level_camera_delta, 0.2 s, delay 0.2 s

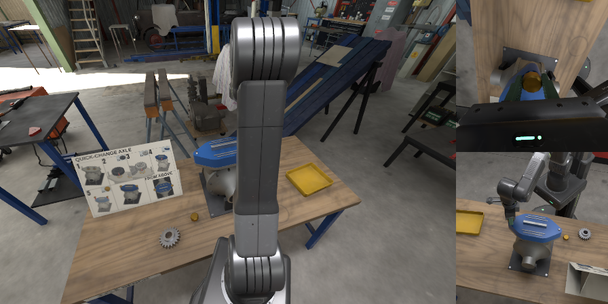R 103 482 629, 0 100 0, 59 0 -81, 37. Camera 793, 0 67 75, 100 0 0

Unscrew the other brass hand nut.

R499500500500414500515
